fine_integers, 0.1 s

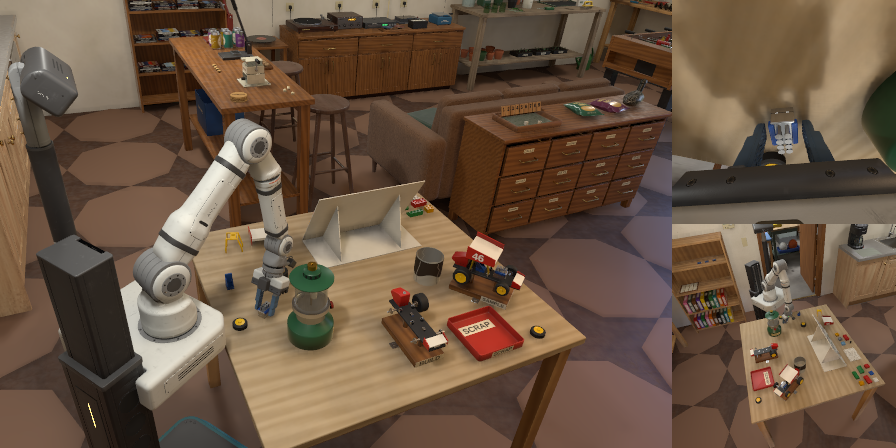R 349 -90 22, -34 0 -94, -1 -100 0, 44. Base. Camera -616 -899 1148, 73 43 -54, 53 -85 5
34873,-9048,2219,30945,-106,-5339,4368,0,0,0

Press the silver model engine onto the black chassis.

34883,-9046,1999,30948,-114,-5311,4368,20,0,-1
